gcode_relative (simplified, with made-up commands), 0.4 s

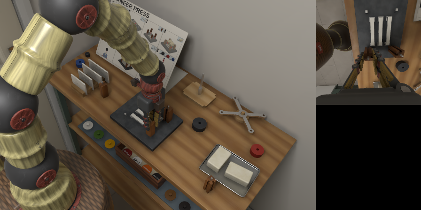R 462 -1 101, 0 0 -100, 100 1 0, 25. Base. Camera -51 -472 1081, 47 41 -78, 68 -73 3

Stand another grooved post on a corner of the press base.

G91 G1 X-0.2 Y-0.3 Z-9.3 A0.0 B0.0 C0.0 S15.2
